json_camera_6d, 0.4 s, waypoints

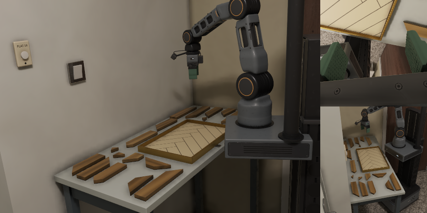R 169 -159 1651, 7 96 27, 18 -28 94, 88. Base. Camera 602, -7 -96 -27
{"arm": {"position": [0.169, -0.159, 1.651], "rotation": [-0.981, 0.018, 0.195, 0.182, -0.278, 0.943], "gripper": 0.088}, "base": [0.000, 0.000, 0.000]}

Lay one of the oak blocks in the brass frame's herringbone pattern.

{"arm": {"position": [0.066, -0.069, 1.598], "rotation": [-0.993, 0.038, 0.115, 0.100, -0.275, 0.956], "gripper": 0.036}, "base": [0.000, 0.000, -0.001]}
